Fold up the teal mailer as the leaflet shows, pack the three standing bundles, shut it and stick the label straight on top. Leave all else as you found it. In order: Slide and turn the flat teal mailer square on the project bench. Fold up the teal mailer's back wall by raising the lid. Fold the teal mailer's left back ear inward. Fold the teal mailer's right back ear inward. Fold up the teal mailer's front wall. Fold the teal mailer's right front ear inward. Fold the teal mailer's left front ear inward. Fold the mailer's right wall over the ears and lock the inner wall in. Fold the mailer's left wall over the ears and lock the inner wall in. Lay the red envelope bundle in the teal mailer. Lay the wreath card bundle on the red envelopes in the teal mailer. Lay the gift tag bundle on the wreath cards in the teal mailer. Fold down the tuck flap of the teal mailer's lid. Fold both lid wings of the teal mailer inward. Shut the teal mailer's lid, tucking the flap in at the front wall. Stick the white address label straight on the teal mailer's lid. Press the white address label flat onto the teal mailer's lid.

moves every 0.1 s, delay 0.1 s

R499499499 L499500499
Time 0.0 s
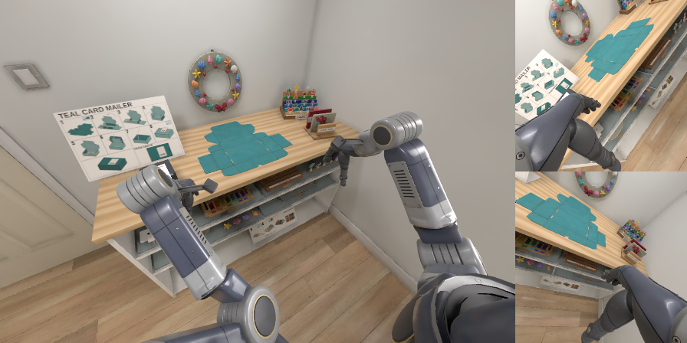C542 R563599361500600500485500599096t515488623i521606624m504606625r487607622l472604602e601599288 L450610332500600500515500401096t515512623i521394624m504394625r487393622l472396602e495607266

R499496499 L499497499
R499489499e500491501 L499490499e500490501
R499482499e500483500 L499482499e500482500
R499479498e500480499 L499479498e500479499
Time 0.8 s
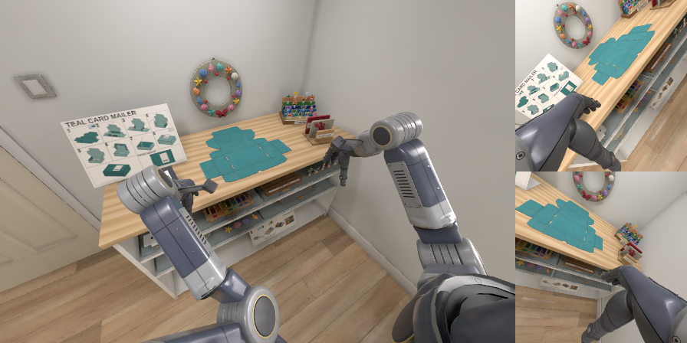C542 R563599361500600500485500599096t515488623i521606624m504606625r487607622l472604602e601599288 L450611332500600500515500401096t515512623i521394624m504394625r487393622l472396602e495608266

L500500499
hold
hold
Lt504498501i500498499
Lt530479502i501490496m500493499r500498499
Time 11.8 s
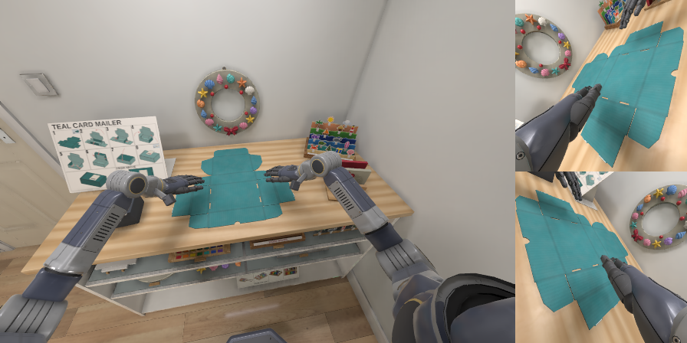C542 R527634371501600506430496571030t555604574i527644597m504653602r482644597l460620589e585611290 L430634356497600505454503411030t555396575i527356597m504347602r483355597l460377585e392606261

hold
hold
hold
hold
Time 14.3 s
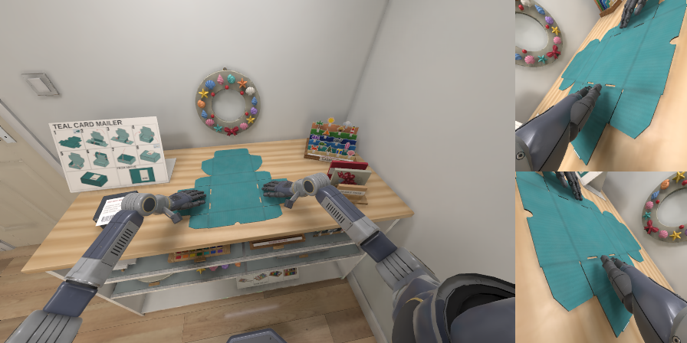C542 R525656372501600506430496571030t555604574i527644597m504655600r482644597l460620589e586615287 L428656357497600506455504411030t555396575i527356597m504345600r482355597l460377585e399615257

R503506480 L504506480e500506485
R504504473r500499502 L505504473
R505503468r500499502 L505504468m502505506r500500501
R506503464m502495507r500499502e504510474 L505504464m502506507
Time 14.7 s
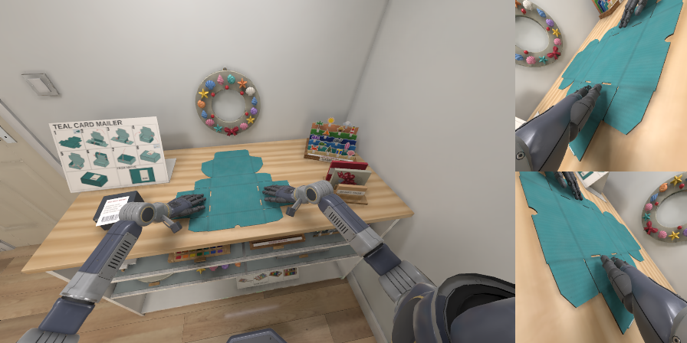C542 R526658365499600508430494571033t555604574i526646594m503658596r482646596l460620589e587619279 L429658350497600508455506411033t555396575i526354594m503342596r482355596l460377585e400619249

R506503463i501497503m502494507e503510472 L506503463i501503504m503506508r500501502
R506503463i501497504m503493508e500511470 L506503462m503507508
R506504462i501496504m503491510e497510468 L506504462i502505505m503508509r500500501
R506504462i501496504m503493509 L506504462m503508509
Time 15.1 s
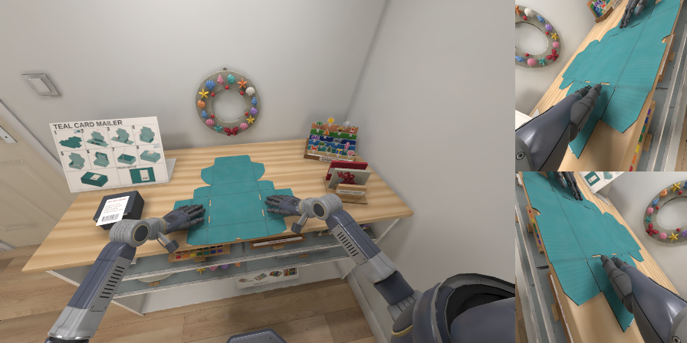C542 R528657351499600509430493571032t555604574i526645595m503657597r482645597l460620589e587625265 L432658336497600509455506411033t555396575i526354594m503343597r482354597l460377585e405625236

R506504462m503493509r501499501 L505504462m503508509e513505471
R506504464i501496504m502491510r501499501 L505504464i501504504m503508509
R506503467497499497500m502490510e510495477 L505504467i501504504m503508510r500501500e499495474
R506504471m502490510e524486485 L504504470i501504505m503509510r500500499e486487477
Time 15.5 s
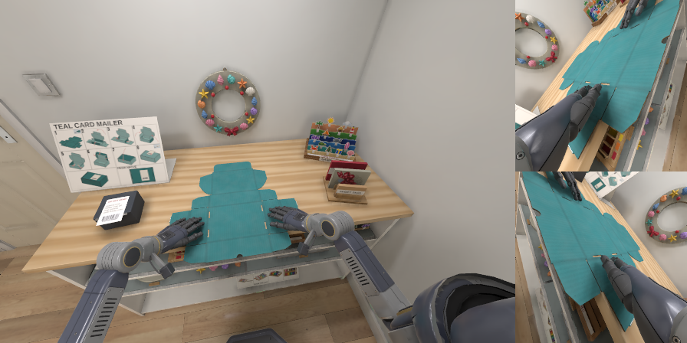C542 R530657335499600509430492571030t555604574i527643597m504655600r483645598l460620588e586628246 L434657320498600509456507411031t555396575i527357596m504344599r482355598l460377585e412628218

R505505474i501497503m503491510e526484490 L503505474i500504505m503510511r500500499e481484481
R504505483r500501499e516489496 L502505483i500504505r500498497e487489490
Ri501498504m503490510 L500505491i500503503m503510510r500498497
Rm503490510 Lr500498496
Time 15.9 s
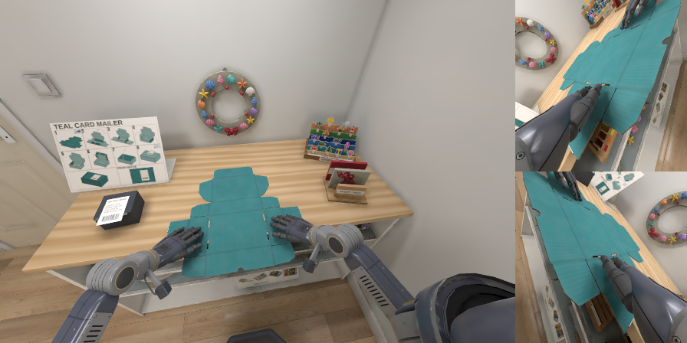C542 R531657328499600510430492571030t555604574i527643597m504655600r483645598l460620588e592623242 L436657313498600509455507411030t555396575i527357598m504345601r482357600l460377585e408623212

Rm503490511 Li500502502m503510510r500498496
Ri500494506m503490511 L499506496r500498495
Ri499493506m503489511e512493511 Lr500497495
Ri500498501m503490510l500502497e524483518 Li500502502m503511511r500496494
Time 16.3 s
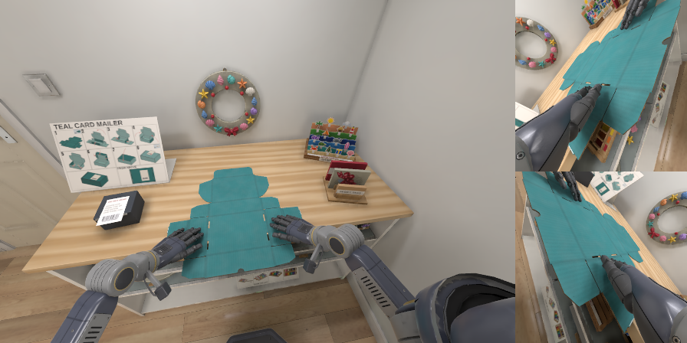C542 R531657327498600510430492571029t555604574i527642600m504654602r483645597l460621588e595622243 L436657312498600509455507411030t555396575i527357597m504346600r482356598l460377585e408623212

Ri500500499m503490509e527478521 Li500502502r500499500
Rm503491509e526477523 Lr500501502
Ri500500498e524475524 Lm503512512
Ri500500498e521475525
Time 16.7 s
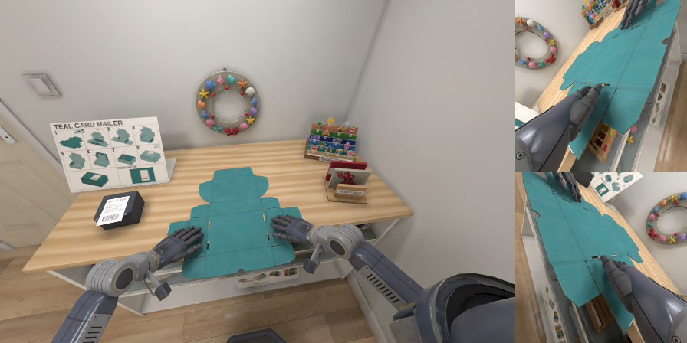C542 R531657327498600510430492571029t555604574i527641600m504653602r483645597l461620588e603615248 L436657312498600509455507411030t555396575i527357597m504345600r482354596l460377585e408623212

Ri501500498e514482520 Li500502503
Ri501500498
Ri501500497 Li500501502m503513513
Ri501501496
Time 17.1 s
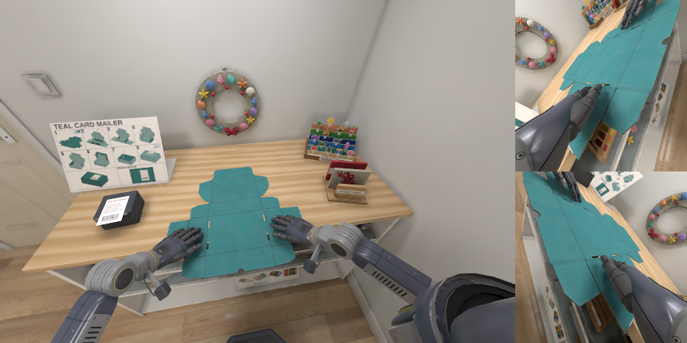C542 R531657327498600510430492571029t555604574i527642599m504654601r483645597l461620588e609607253 L436657312498600509455507411030t555396575i527357598m504346601r482355597l460377585e408623211

Ri501501496 Li500501501
Ri500500498m503489511
R502499497i499499502 L499500496i499500500m503513513e491496506
R501490496i499499502 L499492497i500501500m503514513e482491510
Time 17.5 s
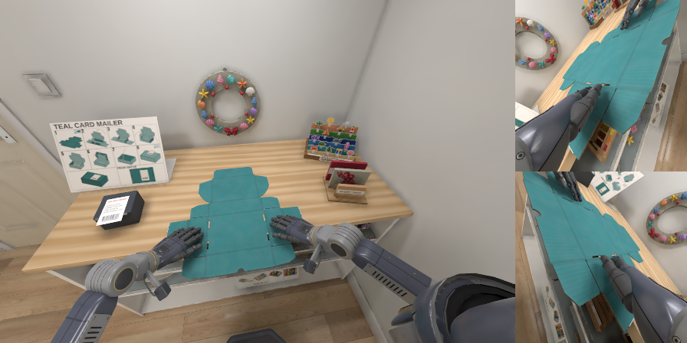C542 R531657327499600510430492571030t555604574i528643595m504655601r483645597l461620588e609607253 L436657312498600509455507411030t555396575i527357598m504346601r482355597l460377585e407623211

R496486489497495497500i499500502 L494489506496503501500e479491519
R490488479498489498500i500499502m500493506 L487491520497505500500i500500499e479493530
R485492473499485500500i500500501m500495504 L482495531498507500500i500499499m499508507e482494538
R482496469500483501500i500501500m498507493 L479498538499508500500i500499499m498503503e484493542
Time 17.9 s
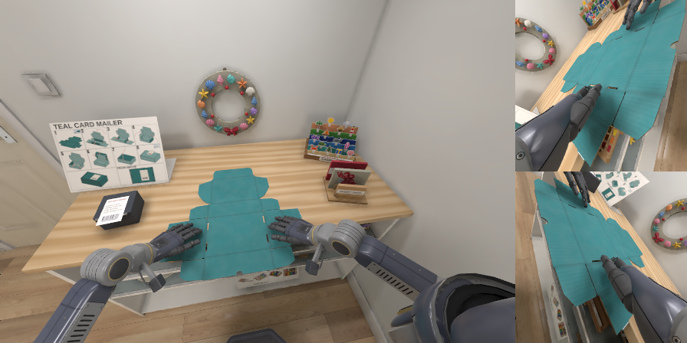C542 R529652322500600507424495565024t555604574i526643597m507644611r483645597l461621588e611604255 L433653316498600506452505413023t555396575i527358598m508357612r482355597l460377585e400620218

R482498468500483501500m498509491 L478501541499509499500m498501501
R482499468500483501500m498509491 L478502541499509499500m497498499
R481498468500482501500m499505495 L478501542500508499500m497497498
R482499468500482501500 L477501542500508499500m496496497
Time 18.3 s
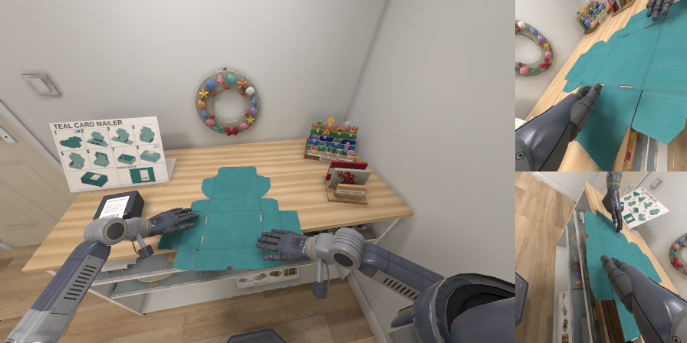C542 R521651309497600507410494543028t555604574i527644597m505651604r483645597l461621588e614599257 L424653333501600505440504420024t555396575i527357597m507358613r482355597l460377585e392615237

R488506478500488501500 L477501541500508499500m497495496
R495516490 L478501541501508499500m498495495
R500520497 L479501540501508499500m500495495e503477547
R501517499 L480501538500508499500m501496495
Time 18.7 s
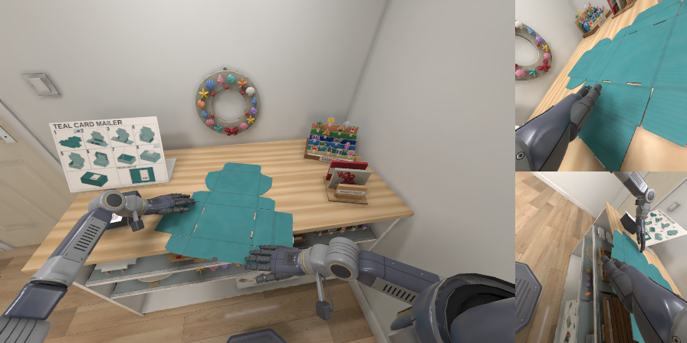C542 R516654299495600507404493526030t555604574i527644597m505654602r483645597l461621588e615598259 L415653352504600505430506429027t555396575i527357597m503351607r482355597l460377585e391607256

R501516500 L484500528500506500500
R501517501 L493500512m501497496
R500513501m500498503 L505502505502500499500
R500507500500500499500m499497504r499499501 L520506510504500496500i500501501m500501500
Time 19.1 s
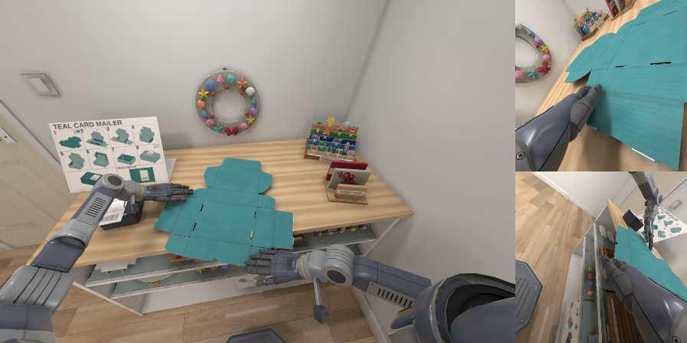C542 R516662299494600507404492526031t555604574i527644597m505655599r483646596l461621588e614599258 L409654364505600504424507435028t555396575i527357596m504350606r482355597l460377585e394599272

L530510516506501494500i500501502
Rm499496505r499498502 L534512517506502493500t499499500
Rm499495505r499497503 L535511517506502493500m502493492
L535511516506501494500t501500500i501500500m503492489
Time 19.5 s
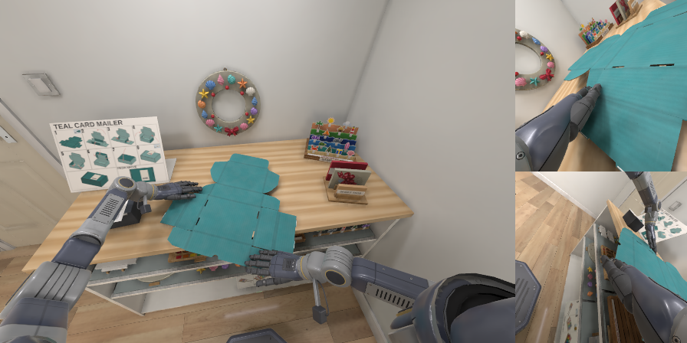C542 R516663300493599508404491526031t555604574i527644597m505656599r483646595l461621588e614600259 L420657371515598512425519437025t555396574i526357597m502354610r482355597l460377585e400603276

Rm499494506r498497503 L535511516506502495500m504491489e519504514
Rr498497504 L535512516506502494500t502502501m504493490
R502500500m499495506r498497504 L526510513505501496500t502502502m502495492
R503493499 L513507506502501499500m500498496
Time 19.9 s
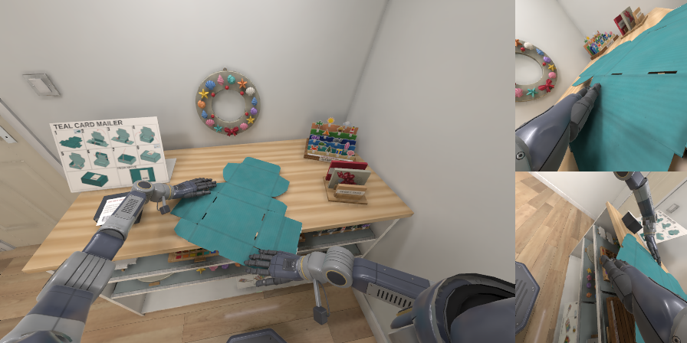C542 R515662300491599509404489526031t555604574i527644597m505656598r483646596l461621588e614599259 L436661380527594521427534441028t555395573i526356596m506347603r482355597l460377585e410605283

R499487500498504497500m499495507r498496504 Lm499500499
R492484502499510499500m499494507 L500501499i501501501
R487484504500514501500m499494507r499499501 Lm499500500
R484486505502516503500m499498503r501502498e480528486 Lt499499499m499500499
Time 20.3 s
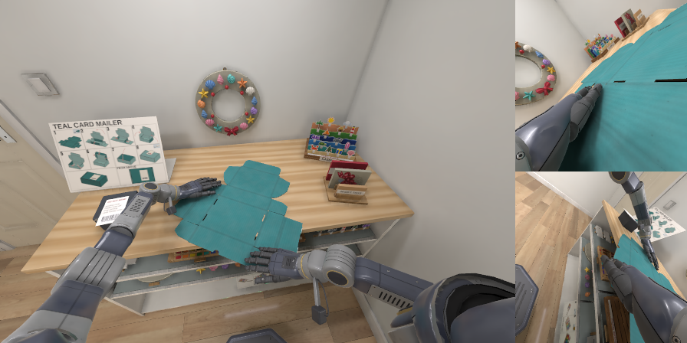C542 R514657299492599508406490532029t555604574i527644597m504652603r481642600l461621588e613602255 L438662381527594521427534441029t556397575i527357597m505349605r482355597l460377585e411605283

R482490508502517504500m500502498e478528491
R480492513502517504500m501503496r501502498e474529495 Lm500499499
R479496521503517504500m501500499e472527503 Lm500497496
R478501530504516504500m500503496e473524514 Lm500496495
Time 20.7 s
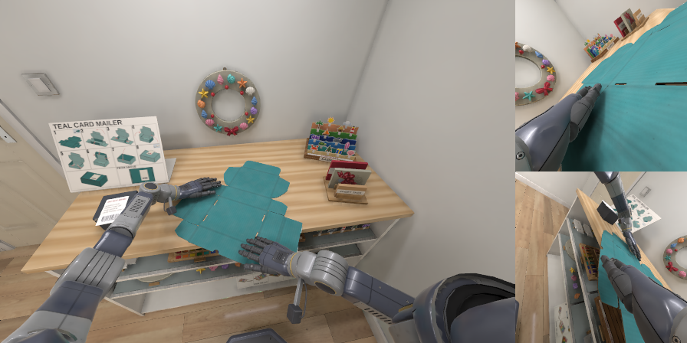C542 R505652305489598514420483557028t555604574i527644597m504650607r482645598l461621588e600618251 L438662381527594521427534441027t555396574i527357597m504350607r482355597l460377585e411605283

R477505536505515505500m500504495e470524515
R478508538505513505500
R483513531504509504500
R491518517503505502500
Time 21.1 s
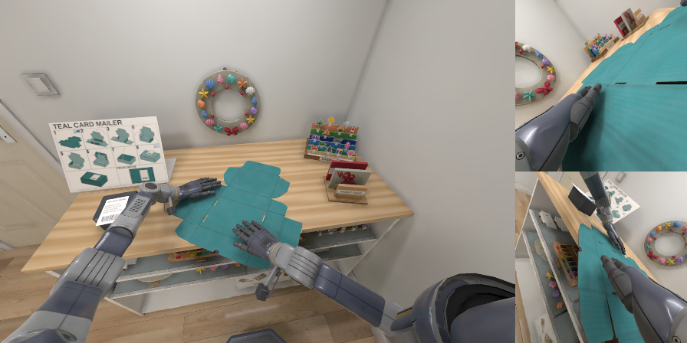C542 R496654320487597521434475571028t555604574i527644597m504650606r482645597l461621588e589626254 L438662381527594521427534441027t555396574i527357597m504350606r482355597l460377585e411605283

R498521506m500499500
R501521501m500503496
R501517499m500503495 L503490497500501500500
R502512499 L506475494499502501500
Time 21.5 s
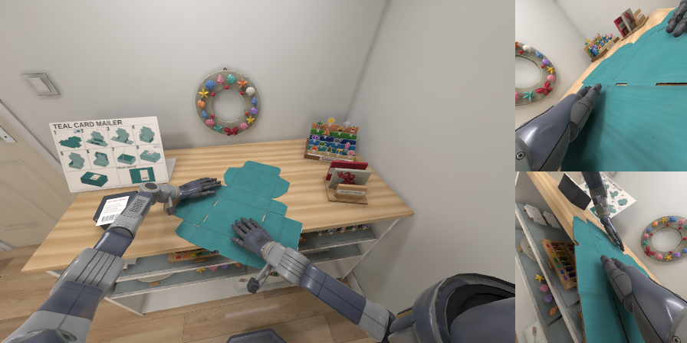C542 R493662325485596525437471572029t555604574i527644597m504652603r482645597l461621588e585628253 L438662381527594521427534441027t555396574i527357597m504350606r482355597l460377585e411605283

Rm501499500l499502497 L509465489498505502500
L511464484498509503500
Rm501496504r500499501 L512466482498513503500e487487499
Ri501497502m501496504 L511469480497515504500e489483505
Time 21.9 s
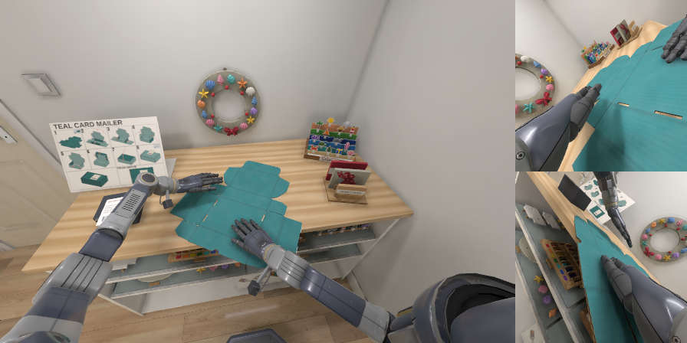C542 R493663325484595527438469572032t555604574i526646595m504655600r482646596l460621588e586628253 L442649376525595518421531447027t555396574i527357597m504350606r482355597l460377585e405604280

Rm501498501 L510473479495515504500e493483507
Ri501497503m501498501r500499502 L509478478493513504500e495484508
Ri501498502m501495503 L508482477489509503500
Ri501499501m501496502r500498502 L506487477485503501500
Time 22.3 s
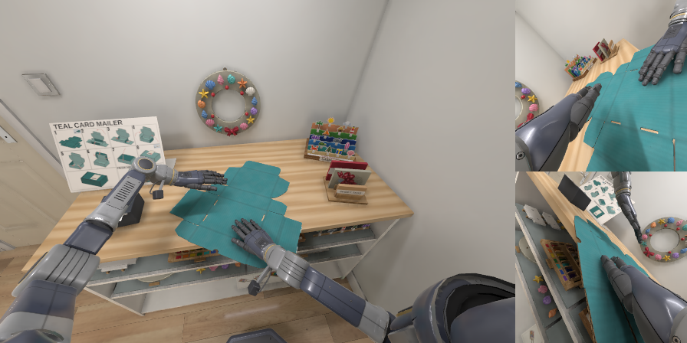C542 R493663325484595527438469572031t555604574i527645594m504655600r482646597l460621588e586628253 L446637367522597506410522463027t555396574i527357597m504350606r482355597l460377585e401597282

Ri500497503m501498500r500498502 L505491478483500500500
Ri500495506m501496502 L505492478482499500500
Ri500494507m501498502 L506492478482499500500
Ri500494508m501497503r500497503 L506492477482499500500
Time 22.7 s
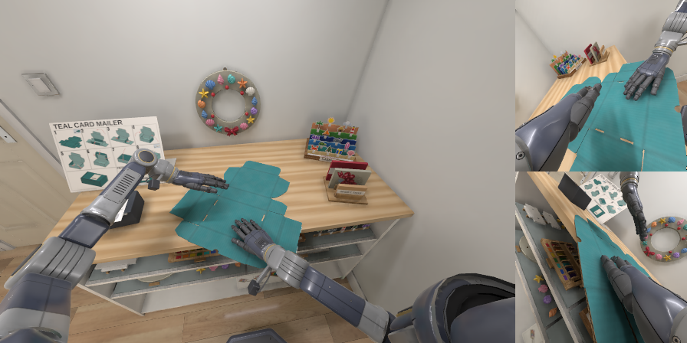C542 R493663325484595527438469572032t555604574i527645593m504656597r482646596l460621588e586628253 L448632356521596481409512461027t555396574i527357597m504350606r482355597l460377585e400593283

Rm501498504 L506494476482498500500
Ri500496505r500497503 L507498475482496500500e498500498
Ri500494506m501497505r500497503 L508501474482495500500e497503495
Ri500494507 L509502474483495500500e498507494
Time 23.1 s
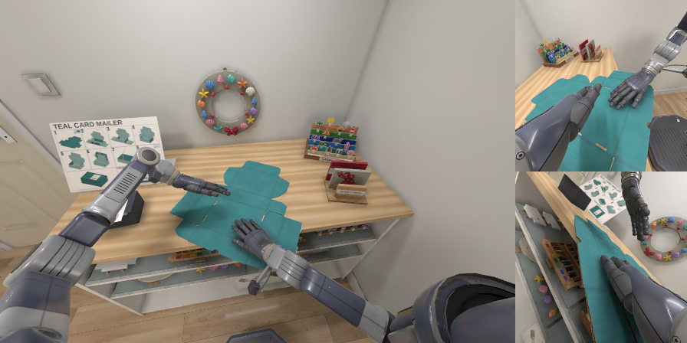C542 R493663325484595526438469572031t555604574i527645595m505655598r482646596l460621588e585628253 L451630345522588457410501456027t555396574i527357597m504350606r482355597l460377585e400593284

Rm501496505r500497504 L510505475483494501500e498509492
Rr500496504 L511508477484493501500e498510491
Ri499494507m500496505 L510511479488493501500
Rm500496505 L508515482496493502500
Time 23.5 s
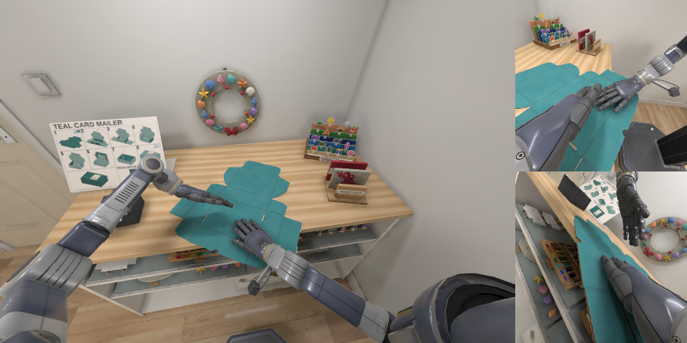C542 R493663325483595527438469572031t555604574i527645595m505655599r482645597l460621587e586628253 L456632332526573437415486449027t555396574i527357597m504350606r482355597l460377585e398598278

Ri499494507m500496506r500496504l500502497 L507517485505495503500
Ri500494507m501496505r500496505 L504518488512498503500
Rm501495506 L502518491516500502500
Ri500495506 L501517492517500502500
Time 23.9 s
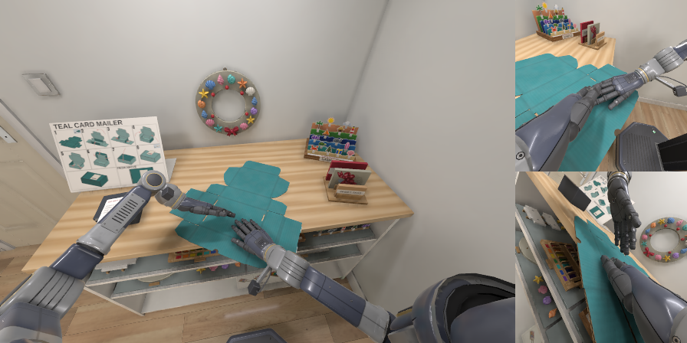C542 R493663325483595527438469572031t555604574i526644596m504655600r482644598l460621588e586628253 L458639327527578443419487443027t555396574i527357597m504350606r482355597l460377585e396604271

Ri500495505r501498503 L501512495514500502500
Ri500494506 L501505498
Rm501495506r501498502
Ri500494506r500497503
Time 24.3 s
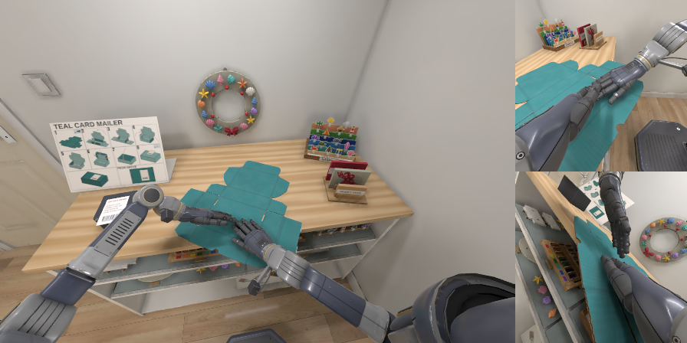C542 R493663325483595527438469572030t555604574i527644596m504654601r482644598l460621588e586628253 L459645326525588459419496441027t555396574i527357597m504350606r482355597l460377585e395609263

Ri500493506 L500500499
R502501498r500498502 L492495503501500501500e495493501
R502492498m500495505r500499501 L479486509503500502500e491487503
R507484499496501497500i499493507m500496504 L472486516506499504500e490487502
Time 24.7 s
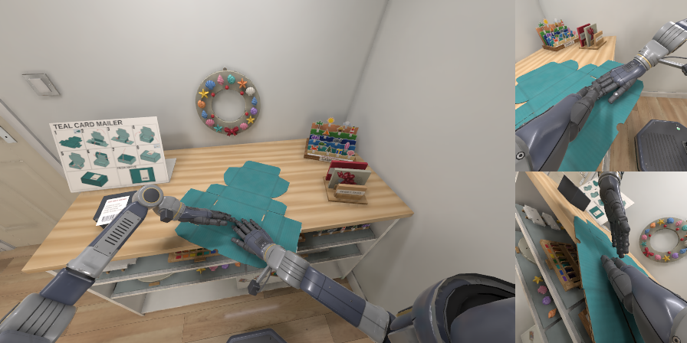C542 R493662325484595527438469572029t555604574i527642597m505654602r482643599l460621588e585628253 L457644326525588459419496441027t555396574i527357597m504350606r482355597l460377585e394608263

R514480498495503496500m500496503r500502498 L472495520511498506500e492492499
R523481497494505496500i500502499m500502498 L474503521514497508500e494495496
R532485496493508495500i500505496m500504496 L475506521515497509500
R537488497492509494500i500506495r500501499e507496495 L475507521515497509500
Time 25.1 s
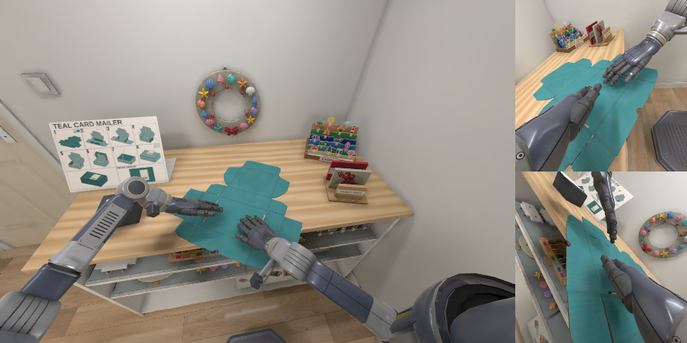C542 R499655324489597521440477577024t555604574i526636603m505649606r482644598l460621588e587627254 L445642335518595474421498439027t555396574i527357597m504350606r482355597l460377585e391604262

R538489497492509494500i500505495 L475508522514497509500
R536493497492509495500 L475510522514497509500
R531501498493508495500 L476512521515498509500
R522507499495505496500 L482516515512498507500
